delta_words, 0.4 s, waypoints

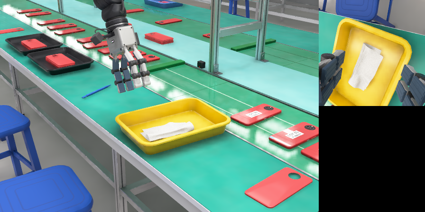R -79 412 1072, 25 90 -37, -50 44 74, 90. Camera 1303, -1 41 91, 100 1 0

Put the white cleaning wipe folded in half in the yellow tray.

done
